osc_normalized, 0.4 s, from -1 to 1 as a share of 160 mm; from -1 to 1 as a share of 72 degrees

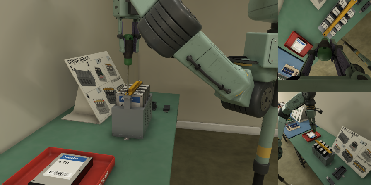R 593 -59 331, 2 -3 -100, -75 -66 0, 31. Base. Camera 406 682 385, 19 -95 -27, -98 -20 1

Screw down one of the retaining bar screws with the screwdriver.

[0.011, 0.001, 0.000, 0.008, -0.025, -0.718, 0.98, 0.000, 0.000, 0.000]
